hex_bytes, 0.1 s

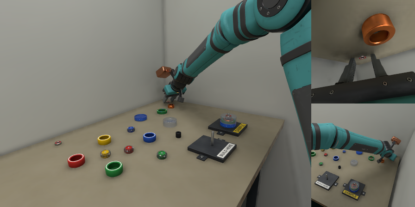R 59 282 1011, -31 72 62, -89 0 -45, 39. Base. Camera 300, -1 28 96, 100 4 0

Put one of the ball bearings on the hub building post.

800800800800800800B63800800800
